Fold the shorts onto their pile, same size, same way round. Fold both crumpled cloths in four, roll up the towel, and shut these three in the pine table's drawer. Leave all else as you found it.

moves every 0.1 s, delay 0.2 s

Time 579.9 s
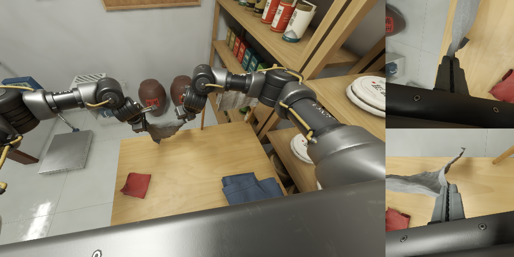C555 R484638366475590536590507543002e561570339 L438645358506593537518535408003e381563307 E491554

hold
hold
hold
hold
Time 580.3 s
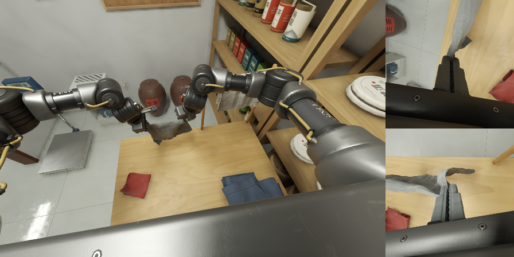C555 R484638366475590536590507543002e561570339 L438645358506593537518535408003e381563307 E491554

hold
hold
hold
hold
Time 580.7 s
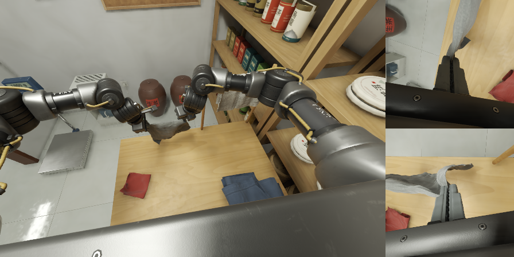C555 R484638366475590536590507543002e561570339 L438645358506593537518535408003e381563307 E491554

hold
hold
hold
hold
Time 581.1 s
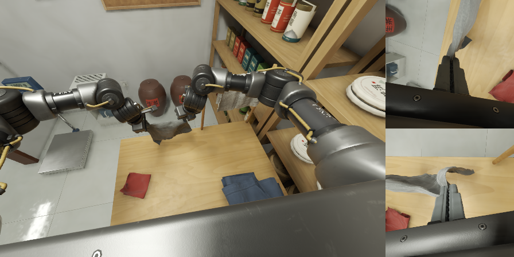C555 R484638366475590536590507543002e561570339 L438645358506593537518535408003e381563307 E491554

hold
hold
hold
hold
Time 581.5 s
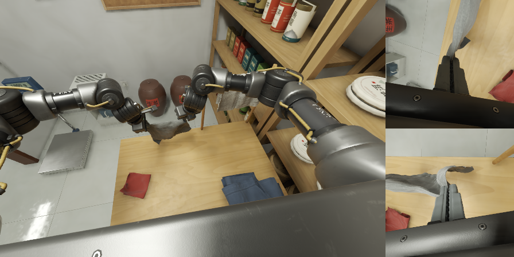C555 R484638366475590536590507543002e561570339 L438645358506593537518535408003e381563307 E491554

hold
hold
hold
R499500506501501500500 L499499505
